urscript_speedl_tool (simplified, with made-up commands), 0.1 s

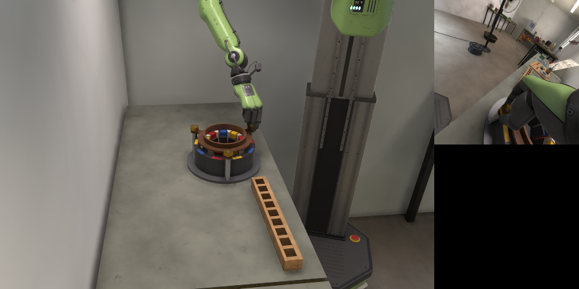R 126 617 1189, 1 100 0, 38 0 -93, 9, tips 15 31 124, 15 66 125, 7 43 69, -10 40 61. Base. Camera 725, 1 50 86, 100 -2 0

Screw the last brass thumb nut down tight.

speedl(in_tool([-0.003, 0.002, -0.004, -0.01, 0.00, 0.52]), a=5)
rq_move(255)
set_thumb([0.000, 0.000, 0.000])
set_index([0.000, 0.000, 0.000])
set_middle([0.000, 0.000, -0.014])
set_ring([0.000, 0.006, -0.016])
set_base([0.000, 0.000, 0.00])
